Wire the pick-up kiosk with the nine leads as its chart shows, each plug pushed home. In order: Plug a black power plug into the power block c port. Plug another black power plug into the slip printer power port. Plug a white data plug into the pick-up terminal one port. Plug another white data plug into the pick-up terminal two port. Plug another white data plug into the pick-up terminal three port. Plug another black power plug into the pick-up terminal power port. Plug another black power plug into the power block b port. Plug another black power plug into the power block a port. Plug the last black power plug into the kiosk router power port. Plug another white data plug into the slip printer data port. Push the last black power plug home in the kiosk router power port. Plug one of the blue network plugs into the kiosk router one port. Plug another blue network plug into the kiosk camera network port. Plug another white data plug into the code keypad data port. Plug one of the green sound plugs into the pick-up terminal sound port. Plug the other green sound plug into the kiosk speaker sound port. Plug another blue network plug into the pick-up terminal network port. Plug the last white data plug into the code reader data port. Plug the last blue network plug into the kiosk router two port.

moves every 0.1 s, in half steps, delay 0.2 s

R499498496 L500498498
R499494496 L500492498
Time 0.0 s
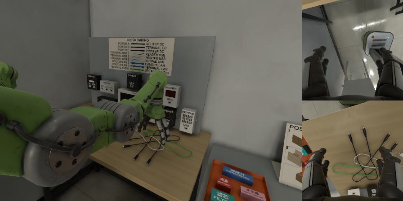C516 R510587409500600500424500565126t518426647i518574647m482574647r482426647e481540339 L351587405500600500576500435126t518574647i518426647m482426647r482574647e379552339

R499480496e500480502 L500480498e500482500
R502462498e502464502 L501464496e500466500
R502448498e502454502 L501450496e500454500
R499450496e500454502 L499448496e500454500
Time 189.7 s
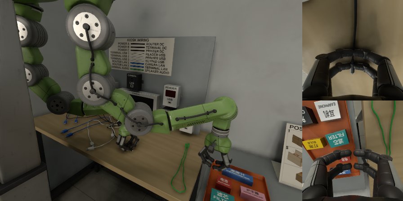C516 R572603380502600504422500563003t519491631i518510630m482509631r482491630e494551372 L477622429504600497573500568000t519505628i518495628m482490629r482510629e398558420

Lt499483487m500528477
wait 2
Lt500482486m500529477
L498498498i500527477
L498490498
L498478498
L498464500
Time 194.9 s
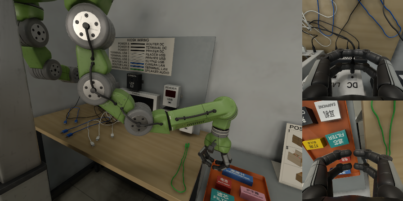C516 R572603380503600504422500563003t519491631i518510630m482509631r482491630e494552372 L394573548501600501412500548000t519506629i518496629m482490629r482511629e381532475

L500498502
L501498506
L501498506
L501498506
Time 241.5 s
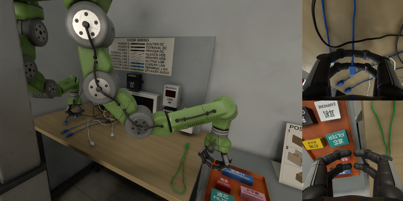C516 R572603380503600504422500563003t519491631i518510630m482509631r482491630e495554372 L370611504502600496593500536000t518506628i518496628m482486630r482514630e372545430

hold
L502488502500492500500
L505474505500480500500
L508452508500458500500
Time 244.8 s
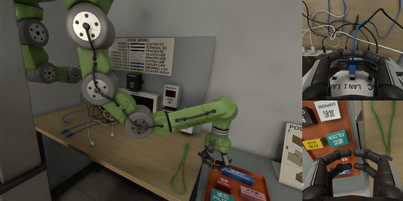C516 R572603380503600504422500563003t519491631i518510630m482509631r482491630e495554372 L405573541503600504412501548000t518506628i518496628m482486630r482514630e385531467

L501498506
L501498506
L503498505
L503500505
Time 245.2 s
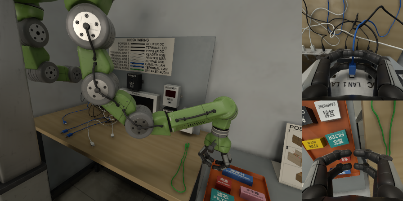C516 R572603380503600504422500563003t519491631i518510630m482509631r482491630e495554372 L405573543502600503412501548000t518506628i518496628m482486630r482514630e385530469

L502498508
L502498508
L504496509
L505496511
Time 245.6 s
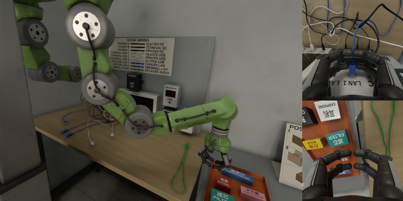C516 R572603380503600504422500563003t519491631i518510630m482509631r482491630e495554372 L406573544503600503412501548000t518506628i518496628m482486630r482514630e386529470

L505496511
L505496513
L506496515
L506496515
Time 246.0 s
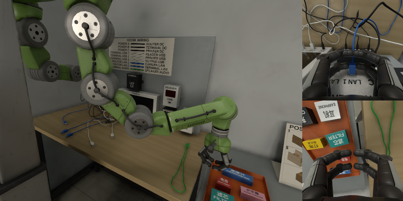C516 R572603380503600504422500563003t519491631i518510630m482509631r482491630e495554372 L407573545503600503412501548000t518506628i518496628m482486630r482514630e386529472

L505494511
hold
hold
hold
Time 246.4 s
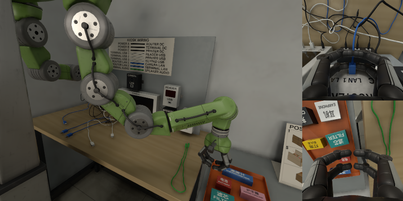C516 R572603380503600504422500563003t519491631i518510630m482509631r482491630e495554372 L407573546503600503412501548000t518506628i518496628m482486630r482514630e387528473

L501498506t501485489i500524481m500528480r500472480
L498498502t500496496i500510492m500516490r500484490
L498498500t500509501i500491501m500500499r500500499
Lt500514502i500484502m500494501r500506501
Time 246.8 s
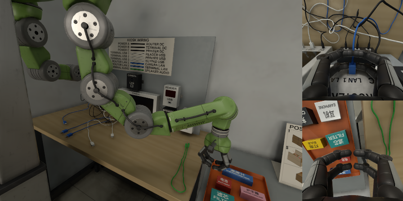C516 R572603380503600504422500563003t519491631i518510630m482509631r482491630e495554372 L407573546503600504412501548000t518506628i518496628m482486630r482514630e386529472

Lt500515503i500481503m500493501r500507501
Lt500509502m500493501r500507501
Lt500502501i500495501m500497501r500503501
Lt500499500i500501500m500499500r500502500
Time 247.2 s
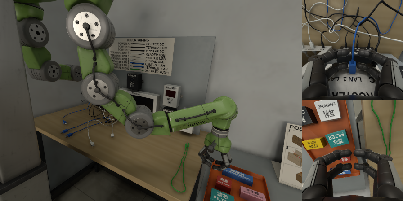C516 R572603381502600504422500563003t519491631i518510630m482509631r482491630e495554372 L408573547503600504412501548026t518521631i518480631m482480630r482519630e387529472

L495490495i500502500m500501500
L492480492
L488474482
L483476471t500501500i500499500m500499500
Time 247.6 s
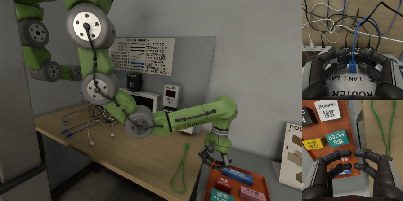C516 R572603380503600504422500563003t519491631i518510630m482509631r482491630e495554372 L407570546503600504412500548024t518520631i518480631m482479631r482521630e386528471

L471484453500506500500
L460492439500516500500
L445506430498534500500
L434518427498552502500
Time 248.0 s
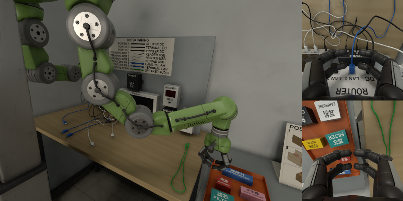C516 R572603380502600504422500563003t519491631i518510630m482509631r482491630e495554372 L400568536503600505417500555026t518521631i518479631m482479631r482521630e383529463

L428528428498570502500m500501500
L425532431498580500500
L426536437498586500500
L432538444498588500500
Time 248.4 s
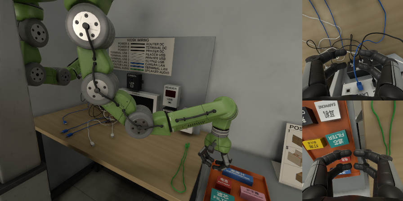C516 R572603380503600504422500563003t519491631i518510630m482509631r482491630e495554372 L386573521505600503454500589026t518521631i518479631m482479631r482521630e376532448

L436542451498588500500e483512455
L439546457500588500500e487520462
Re498496500 L440552460500588500500e488524466
L438558463500588502500
